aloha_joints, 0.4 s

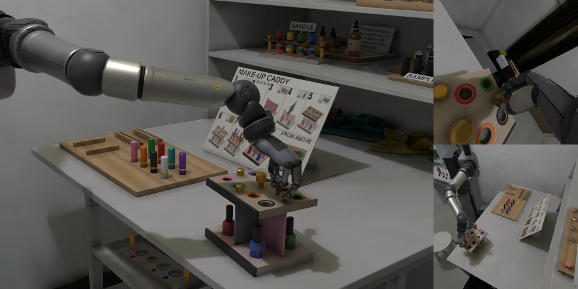R joints 100 115 73 61 -123 -58 60, 118 -775 918, 0 -2 -100, -20 -98 2, 8, tips 13 28 104, 20 50 105, 5 48 105, -9 36 47. Torso joints 792. Base. Camera -838 -1145 1327, 84 46 -30, 48 -88 2
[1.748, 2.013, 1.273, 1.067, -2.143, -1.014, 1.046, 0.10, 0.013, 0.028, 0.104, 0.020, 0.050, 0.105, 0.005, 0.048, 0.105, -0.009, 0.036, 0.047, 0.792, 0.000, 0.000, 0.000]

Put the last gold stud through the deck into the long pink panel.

[1.754, 2.021, 1.261, 1.073, -2.142, -0.994, 1.056, 0.00, 0.013, 0.037, 0.101, 0.019, 0.045, 0.103, 0.005, 0.042, 0.102, -0.009, 0.035, 0.048, 0.792, 0.000, 0.000, 0.000]
